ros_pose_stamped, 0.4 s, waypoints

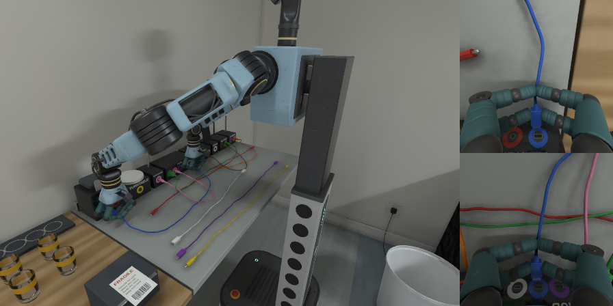R 439 30 22, -2 1 -100, 1 100 1, 0, tips 19 -5 109, 19 7 109, -19 13 107, -19 -14 107. L 436 450 21, -1 0 -100, 2 100 0, 0, tips 19 5 109, 19 -7 109, -19 -14 108, -19 13 107. Base. Camera -232 823 566, 47 -79 -40, -85 -52 2
right_pose: {position: {x: 0.4389, y: 0.0302, z: 0.0216}, orientation: {x: -0.006, y: -1.000, z: -0.004, w: 0.011}}
right_gripper: {position: 0.0000}
right_thumb: {thumb_x: 0.0186, thumb_y: -0.0053, thumb_z: 0.1087}
right_index: {index_x: 0.0186, index_y: 0.0071, index_z: 0.1086}
right_middle: {middle_x: -0.0186, middle_y: 0.0133, middle_z: 0.1073}
right_ring: {ring_x: -0.0186, ring_y: -0.0137, ring_z: 0.1072}
left_pose: {position: {x: 0.4364, y: 0.4499, z: 0.0211}, orientation: {x: -0.010, y: -1.000, z: -0.001, w: 0.006}}
left_gripper: {position: 0.0000}
left_thumb: {thumb_x: 0.0186, thumb_y: 0.0053, thumb_z: 0.1090}
left_index: {index_x: 0.0186, index_y: -0.0072, index_z: 0.1090}
left_middle: {middle_x: -0.0186, middle_y: -0.0137, middle_z: 0.1076}
left_ring: {ring_x: -0.0186, ring_y: 0.0133, ring_z: 0.1075}
base: {forward: 0.0000, left: 0.0000, turn_left: 0.000}

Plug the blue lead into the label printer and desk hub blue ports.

right_pose: {position: {x: 0.4392, y: 0.0287, z: 0.0205}, orientation: {x: -0.006, y: -1.000, z: -0.004, w: 0.011}}
right_thumb: {thumb_x: 0.0186, thumb_y: 0.0003, thumb_z: 0.1042}
right_index: {index_x: 0.0186, index_y: -0.0028, index_z: 0.1015}
right_middle: {middle_x: -0.0186, middle_y: 0.0071, middle_z: 0.1035}
right_ring: {ring_x: -0.0186, ring_y: -0.0072, ring_z: 0.1034}
left_pose: {position: {x: 0.4366, y: 0.4488, z: 0.0210}, orientation: {x: -0.010, y: -1.000, z: -0.002, w: 0.006}}
left_thumb: {thumb_x: 0.0186, thumb_y: -0.0002, thumb_z: 0.1047}
left_index: {index_x: 0.0186, index_y: 0.0030, index_z: 0.1014}
left_middle: {middle_x: -0.0186, middle_y: -0.0061, middle_z: 0.1031}
left_ring: {ring_x: -0.0186, ring_y: 0.0059, ring_z: 0.1031}
base: {forward: 0.0000, left: -0.0001, turn_left: 0.000}
